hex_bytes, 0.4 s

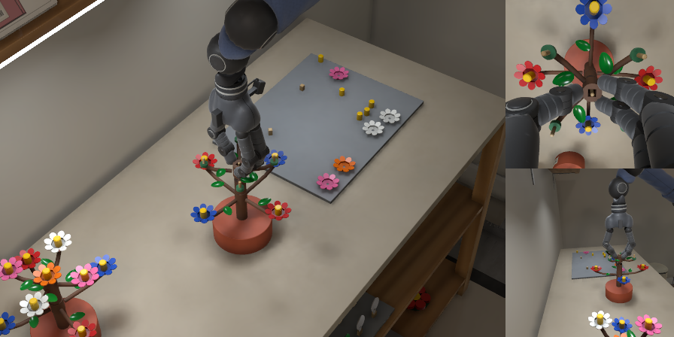R -64 1176 1193, 2 100 -3, 71 -3 -70, 16, tips 0 -20 176, 15 19 178, -15 18 178. Base. Camera 1390, -2 71 70, 100 3 0

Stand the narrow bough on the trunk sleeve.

7FB801870800800800EAD8007D781480081D80F80082380E800800800
